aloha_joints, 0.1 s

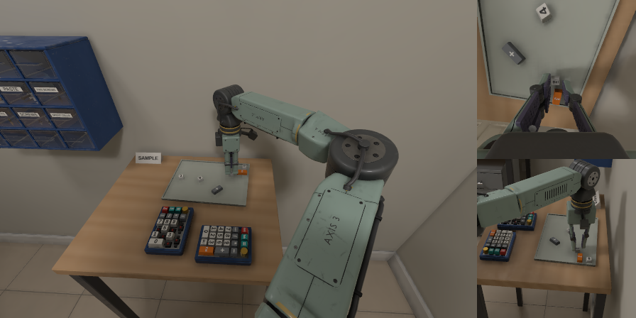R joints 48 106 -92 87 -74 89 128, 787 -35 42, 0 0 -100, 100 0 0, 21. Torso joints 569. Base. Camera 242 -8 510, 78 -7 -62, -10 -100 0
[0.835, 1.856, -1.613, 1.517, -1.283, 1.545, 2.242, 0.17, 0.569, 0.000, 0.000, 0.000]

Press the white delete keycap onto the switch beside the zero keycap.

[0.836, 1.856, -1.613, 1.518, -1.284, 1.544, 2.241, 0.17, 0.569, 0.000, 0.000, 0.000]
